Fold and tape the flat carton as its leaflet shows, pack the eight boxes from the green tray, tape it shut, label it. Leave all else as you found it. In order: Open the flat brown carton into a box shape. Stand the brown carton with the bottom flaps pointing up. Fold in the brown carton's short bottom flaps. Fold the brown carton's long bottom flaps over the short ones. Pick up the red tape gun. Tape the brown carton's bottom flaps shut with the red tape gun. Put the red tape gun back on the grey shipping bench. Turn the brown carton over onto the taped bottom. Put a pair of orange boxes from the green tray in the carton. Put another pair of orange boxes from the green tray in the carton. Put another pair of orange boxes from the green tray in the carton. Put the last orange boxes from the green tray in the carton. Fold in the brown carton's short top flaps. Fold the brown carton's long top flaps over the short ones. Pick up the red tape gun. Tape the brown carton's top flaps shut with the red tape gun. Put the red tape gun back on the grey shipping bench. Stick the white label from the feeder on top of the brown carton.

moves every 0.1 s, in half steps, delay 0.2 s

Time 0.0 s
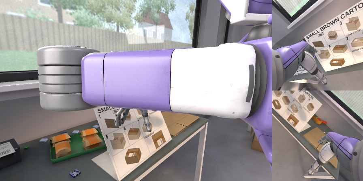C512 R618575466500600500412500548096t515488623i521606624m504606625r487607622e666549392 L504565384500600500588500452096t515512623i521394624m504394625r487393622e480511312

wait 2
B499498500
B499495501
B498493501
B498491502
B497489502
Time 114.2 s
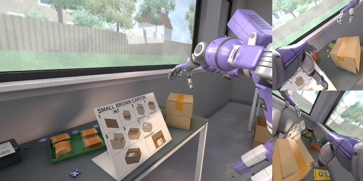C512 R601541555465588467415455471063t515509624i521586625m504586626r488587621e704544566 L569538458501596529554524420096t515520619i521389622m504389623r487389620e597506352

R506558530442508523500t500503500i500497500m500499499 L524560539514472462500t500493503i500509500m500510500r500511500
R507562528442508523500t500496500i501500500 L527564538513474464500t500491504i500509500m500512500r500512500
R504564523447506521500m500501500 L525566537512476468500t500491503i500512500m500513500r500512500
R503572516453506519500i500502500 L523572536511478470500t500491502i500505500m500511501r500505500
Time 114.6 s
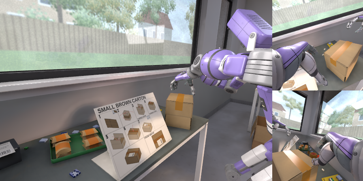C512 R602553561449558437424434500049t515517624i521580625m504582625r488584621e702566553 L575551467519590539574513434093t515513622i521406625m504404625r487405621e592511357

R500578506465504515500 L519580535509482476500t500493500i500505500m500505500r500505500e480546527
R496584499475504510500 L516586532506488483500t500491500m500502500e483552530
R493596489485502505500 L513598528503492491500t500489500e486562531
R492598480 L510598525t500494500e491564529
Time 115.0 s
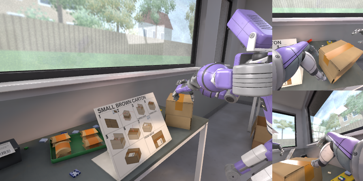C512 R603567563441530425434429524057t515511624i521583625m504583625r488584621e696578542 L580566474530582548584501446072t515502624i521415625m504416625r487414621e587521363

R494586481 L508586518t500489501i500507500m500504500e495556524
R495566485 L506566513t500499500i500501500m500501500
R496534492 L504534508t500499500
L499512502t499499499i500496500m500498500
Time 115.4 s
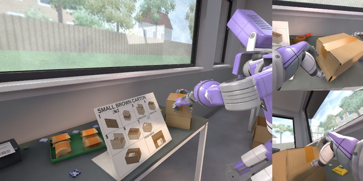C512 R601586560440525424435429528057t515511624i521583625m504583625r488584621e691582537 L582585479531581550585500448057t515491625i521420625m504418625r487416621e586532369

Li500498500
Lt500498500
R501502498 L501500503
R496506488 L506504513
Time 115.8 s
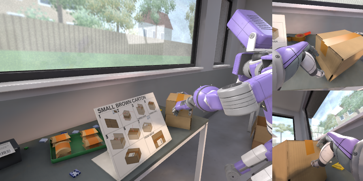C512 R601588559440526424435429528057t515511624i521583625m504583625r488584621e691582536 L582588480531581550585500448058t515490624i521417625m504417625r487416621e586534369

R493508478 L511508523
R493506478 L510506525
R494504481 L506504519
R495502485 L505502515
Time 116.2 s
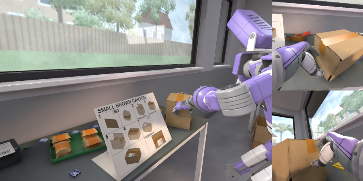C512 R600590556440526425435429528057t515511624i521583625m504583625r488584621e692584534 L583589483531581550585500448058t515490625i521417625m504416625r487416621e585536373

R494496487 L506496513
R496480488496498492500e519494505 L507478511
R496462488494498483500i502500500 L507462509i502497500
R496458488488498468500 L506456507i502495500
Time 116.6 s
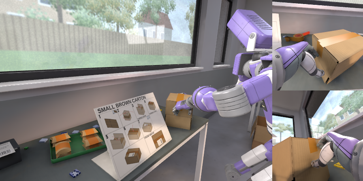C512 R599589554439526425434430528058t513510624i520583625m504583625r488584621e693584534 L583589485530581550586500449057t515490625i518420625m504416625r487416621e584536374

R496464488484498456500t503499501 L507462505i504494501
R494472487480498450500t504499501i502499501 L505468504i505494501e494476498
R494478487477498447500 L506474502i506494501e496478499
R495488485473496447500t504498501 L508484503i507494501
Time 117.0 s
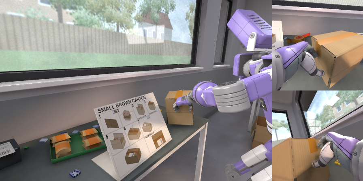C512 R599581554447533422419451534057t513511624i520584625m504583625r488584621e703577542 L583581485530581550586499449057t515490625i517419625m504416625r487416621e584531373

R495494485473496447500i502498500 L507490505
R495500485471496447500t505498500 L507494505i506494500
R495502483471496447500t505498500e497434554 L507498505i506493500
R496508482472498449500e489438547 L507502505i507493500
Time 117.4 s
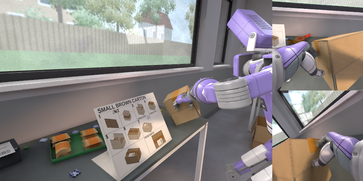C512 R599579553461536415408491538057t513511625i521583625m504583625r488584621e706564554 L583579484530581550587499450057t515490625i519419626m504416625r487416621e584529372

R498510482471500447500t504498500 L508504503
R498514482470500448500 L508506503i507492500
R498516482470500448500 L509510503i508492500
R498518482470502448500 L509512505
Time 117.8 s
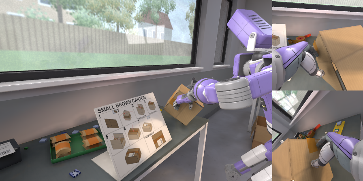C512 R599580552473529408413533536058t516510625i521583625m504583625r488584621e703553562 L583579482529581550587499450057t515490625i520418625m504416625r487416621e585530371

R499518480470504448500t502498500i501498501 L509512505
R499518478468508450500t501498500 L509512505i507492501
R499516478466512453500 L507512505
R500514477466514453500 L507512505i507491501
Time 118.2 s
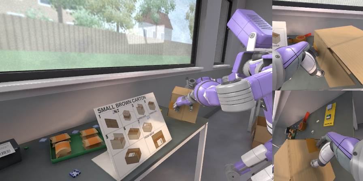C512 R599583551477518404433568529058t517511624i521584625m504583625r488584621e697549565 L583582481529581550587499450057t515490625i521418625m504416625r487416621e585532370

R500512477468516454500t500498500 L509510505
R497510480470518455500 L511510506i507492500
R495510479473520452500t499498500 L511510506
R492508480476520450500i499497500 L509508503
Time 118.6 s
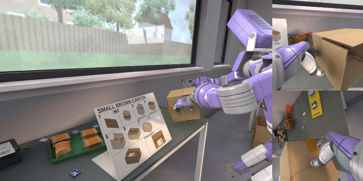C512 R599586550468506405463591518058t517510624i522585626m504583625r488584621e695549565 L583585480529581550587500450059t515490625i521416626m504416625r487416621e586533369

R492508482478520451500i499497500 L509508505
R491512484480520450500m500502502 L511510506i506497500
R488514485484520445500i500501499 L511512506i506499500
R487514484486518446500 L511512506i506500500
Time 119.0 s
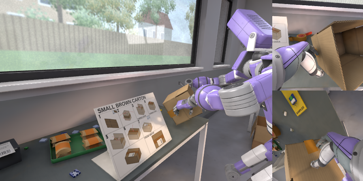C512 R598588549455504411499600505058t515509624i521581626m504582624r488584621e691548566 L583587479529581550587500451061t515490625i521412626m504416625r487416621e587534368

R487518482488518446500i500502500m499502502 L511514506i506501500
R492522482491516443500t499499500 L511520506
R494522483494516442500m499502501 L512524507i506500500
R494524483496514443500t498499501r499497501 L510526508
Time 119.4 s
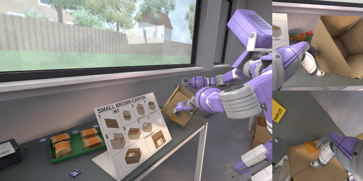C512 R597592549448517416537593495058t516511624i521583625m504583626r488586621e682548566 L583590478529582550587500451059t515490625i521415625m504416625r487416621e588536368

R495524483495512449500m500501500 L510522508e497508508
R493514485497508469500t497498500m500499499 L510514508i505498500
R493504485498504489500m501499499r499496501
R492498486r499495501 L511498510i505497501
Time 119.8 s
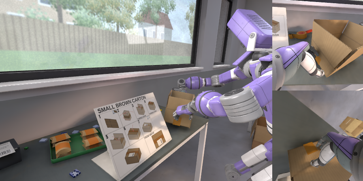C512 R598597548451534420569572488057t517512625i521583626m503585626r488586621e673549564 L583596477529582550587500450058t515490625i522418625m504416625r487416621e588538368

Rt497497500r498494501 Li505496501
hold
R492504486498502499500t497497500r498494501 L508502512i505495501
R492512486496504499500t497497500r498494501 L505510515503508499500
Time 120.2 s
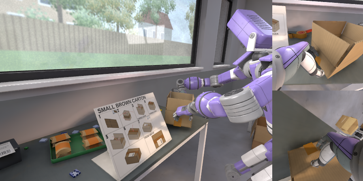C512 R598598548451536420570570489058t516511625i521583626m504584625r488586621e673549564 L583596477529582550587500450057t515490625i521418625m504416625r487416621e589538368

R492518488496506499500r498494501 L503516516503510499500
R492522488498506499500 L503518514503510499500
R492520486498504499500r499496501 L506518513
R492516486498504499500t500504500i500497500m500498500r500499500 L510516512i505497500
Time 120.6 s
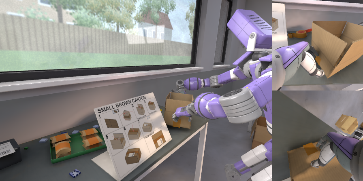C512 R598600549450536421571569487059t515509625i521583626m504584625r487584622e672551563 L581598478530582550586500449058t515490625i521416626m504416625r487416621e588539369

R495512492t500510499i499495499m500497499 L510510508
R499506504t500515498i499493499m500496499r500501500 L506502496i505499500
R503504514t501512499i500496500m500498500 L499498485
R508500524t501505499i500500501 L494498476i502500500
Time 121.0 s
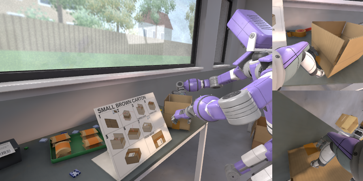C512 R598603549450535421571569486055t514510624i521579625m504581625r487584621e672551563 L581601477530581550586500448059t515490625i522415626m504416625r487416621e589540368

R510496525t500490501i500507501m500503501 L490498475i497502500
R505498515i500506500 Li496503500
L500498496500502500500
Li498501500
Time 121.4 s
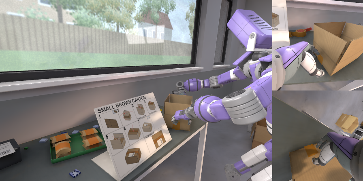C512 R599603553449535421571569485051t515516624i521581626m504582625r487584621e672551563 L580601473532581550584500446059t515490625i524415626m504416625r487416621e590538365

L500500500
R500492504502498507500t500496500i500504500m500504500r500504500 L499494497t500506500i499495500m500495500r500495500
R503478510502494522500t500490500i500510500m500510500r500509500 L495480492t500511500i500489500m500489500r500489500
R503462516503490537500t500485500i500514500m500515500r500513500e541480517 L488464485t500516500i500485500m500484500r500484500e499464487
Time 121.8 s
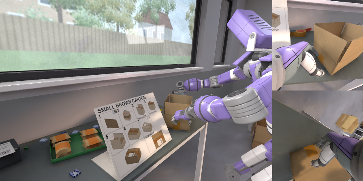C512 R599603553449535421571569485057t515511624i521583625m504583626r487584621e672551563 L580601473532581549584500446059t515490625i521416626m504416625r487416621e590538365

R504448523505488551500t500483499i500516499m500517499r501513500 L485452482t500517498i500487499m500483500r500484500e498452482
R502440524506484558500t500486498i500513498m500514499r501511500 L482442479i500491499m500488500r500491500
R500438517509476557500i500508499r500508500 L484440479497500503500i500493499r500493500
R493438506512468554500r500506500 L485438477496502505500
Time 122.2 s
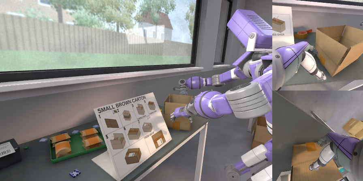C512 R600594557446522419548587492092t515493624i521600625m504601625r488599622e682546567 L578592470532581550584500446094t515508624i521400625m504398625r487397622e590529361

R488438498517460547500 L486438480493506506500t500501500
R483440487521456542500 L490438481491508507500
R482440480526452539500 L489438483490508509500e505446491
R480438478528448538500 L490438481488508508500
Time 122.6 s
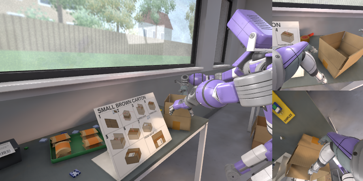C512 R599580557462514408513599509096t515488623i521606624m504606625r488607622e682544568 L575579465530584546583501444096t515512623i521396625m504394625r487393622e591519357

R481436476528448538500 L489436483488508510500
R481436476527448538500 L489436483490510511500
R482438474527448536500 L489438483490510509500
R482436474529448536500 L490436481490508509500
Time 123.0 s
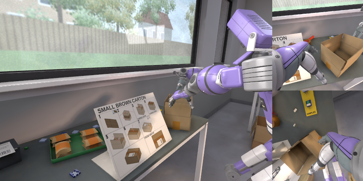C512 R596568552492526404478594528096t515488623i521606624m504606625r488607622e676541568 L572566461526589537579502439096t515512623i521396625m504394625r487393622e593510355

R481440470527450536500 L489440483490508509500
R481440465527448538500 L486442486488510510500
R479448458527448538500 L483448489488510510500
R478454451528448538500 L479454494490508511500e498472510
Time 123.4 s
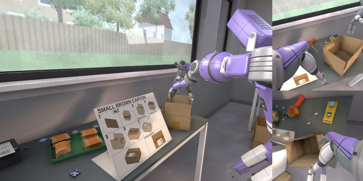C512 R593555547517547413444577531096t515488623i521606624m504606625r488607622e668537568 L570554457522593529575503434096t515512623i521396625m504394625r487393622e595504354

R476464444527450536500 L475464499490508509500
R473468435527448538500 L471470504490508509500
R471474429527448538500 L467476507490508511500
R470476425527448536500 L466478506490508511500
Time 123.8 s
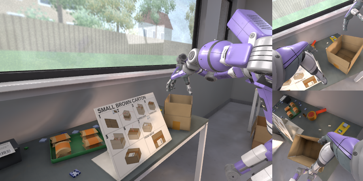C512 R589547537530570435416552517096t515488623i521606624m504606625r488607622e660536566 L565545456516597520570503429096t515512623i521396625m504394625r487393622e594499357

R472478426527450536500 L466478506490508511500
R475476424527450538500e459490483 L467476509490508511500
R475476424527448538500e458490480 L467476509490508511500
R475478424527448538500e457490478 L467478509490508509500
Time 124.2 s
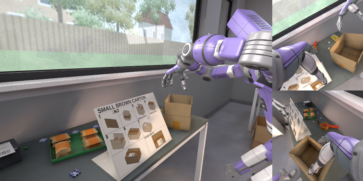C512 R583543522528589463404527490096t515488623i521606624m504606625r488607622e651534562 L558540457510599512565503424096t515512623i521396625m504394625r487393622e591496362

R475480424527450538500 L466480506488508508500
R479482430525452535500 L467480507490508509500
R483486442521460529500 L474482507492506510500
R489490462514472520500 L482488504495504507500e497488514
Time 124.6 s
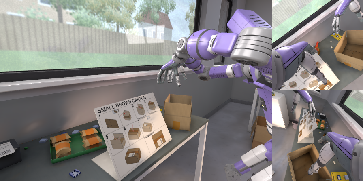C512 R577539507511599491410506458096t515488623i521606624m504606625r488607622e642533557 L550535458504600503561500421096t515512623i521396625m504394625r487393622e589493368

R494494481 L492494504497502503500e498490510
L497498501e501494503
R500500500500500500500
hold
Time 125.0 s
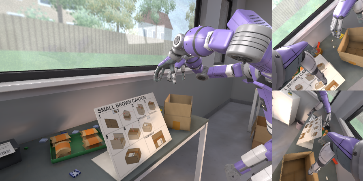C512 R574537501500600500418500443096t515488623i521606624m504606625r488607622e639532555 L547533459500600500559500419096t515512623i521396625m504394625r487393622e588491370

R500500500
hold
hold
hold
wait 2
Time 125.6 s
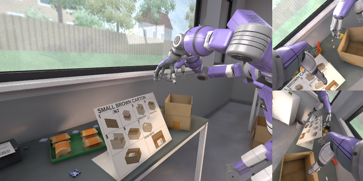C512 R574537501500600500418500443096t515488623i521606624m504606625r488607622e639532555 L547533459500600500559500419096t515512623i521396625m504394625r487393622e588491370

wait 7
Re504492506
Re515468518
Re524448528
Re524438526
Re524440522
Re527438520
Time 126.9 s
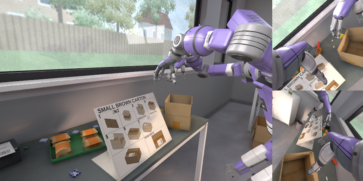C512 R574537501500600501418500443096t515488623i521606624m504606625r488607622e643523559 L547533459500600500559500419096t515512623i521396625m504394625r487393622e588491370

Re524438515
Re522440510
Re519438505
Re518442503 Le500500500
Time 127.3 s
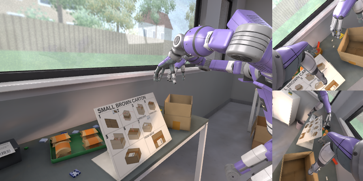C512 R574537501500600500418500443096t515488623i521606624m504606625r488607622e647510562 L547533459500600500559500419096t515512623i521396625m504394625r487393622e588491370

Re516442497
Re518442496
Re514440490
Re512456492
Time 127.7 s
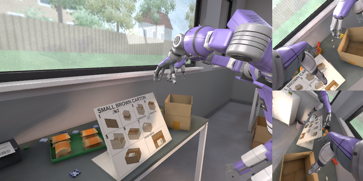C512 R574537501500600500418500443096t515488623i521606624m504606625r488607622e651497562 L547533459500600500559500419096t515512623i521396625m504394625r487393622e588491370

hold
hold
hold
hold
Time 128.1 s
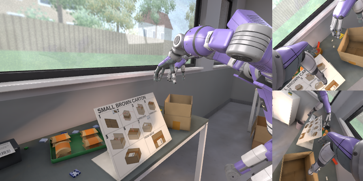C512 R574537501500600500418500443096t515488623i521606624m504606625r488607622e653492561 L547533459500600500559500419096t515512623i521396625m504394625r487393622e588491370

R500500500
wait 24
B501501499
B503504499
B504506498
B506509498
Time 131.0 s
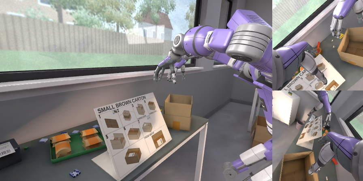C512 R574537501500600500418500443096t515488623i521606624m504606625r488607622e652492560 L547533459500600500558500419096t515512623i521396625m504394625r487393622e588491370

B507512497
B509514496
B511516495
B513518494
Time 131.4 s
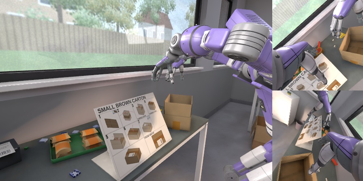C512 R570537499500600500417500444096t515488623i521606624m504606625r488607622e649492557 L542533457500600500558500418096t515512623i521396625m504394625r487393622e583491367

B514521493
B515523493
B516525493
B518527492
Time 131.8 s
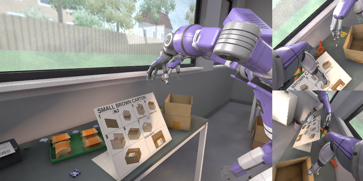C512 R563537495500600500416500446096t515488623i521606624m504606625r488607622e643492552 L534533454500600500556500417096t515512623i521396625m504394625r487393622e573491363

B520529491
B521531491
B522533490
B523534489
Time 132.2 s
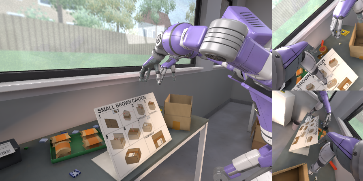C512 R552537489500600500415500448096t515488623i521606624m504606625r488607622e634492545 L522533449500600500554500416096t515512623i521396625m504394625r487393622e559491357

B524535489
B525536489
B526538489
B526539488
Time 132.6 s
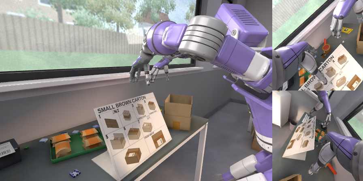C512 R539537483500600500413500451096t515488623i521606624m504606625r488607622e622492536 L508533444500600500551500414096t515512623i521396625m504394625r487393622e542491351

B527540488
B527540488
B527541488
B528542487
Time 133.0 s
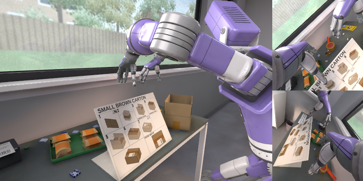C512 R524537476500600500411500454096t515488623i521606624m504606625r488607622e609492526 L492533438500600500548500413096t515512623i521396625m504394625r487393622e522491345

B528541487
B528541487
B528541488
B527541488
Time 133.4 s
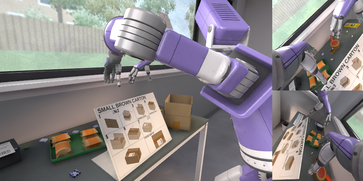C512 R509537470500600500410500457096t515488623i521606624m504606625r488607622e595492517 L475533433500600500545500411096t515512623i521396625m504394625r487393622e502491339

B527540488
B526539488
B526538488
B526538488
